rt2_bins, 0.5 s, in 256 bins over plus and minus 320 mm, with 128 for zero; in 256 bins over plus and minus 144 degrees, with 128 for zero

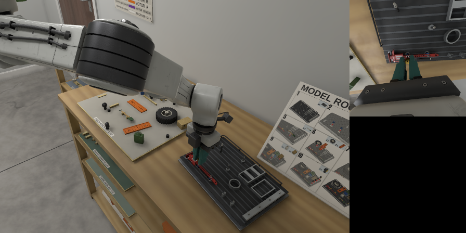R 711 -319 69, -1 0 -100, -3 -100 0, 13. Base. Camera 270 -661 649, 55 58 -60, 74 -67 3

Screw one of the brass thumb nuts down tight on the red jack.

0 128 128 126 128 128 128 254 128 128 128
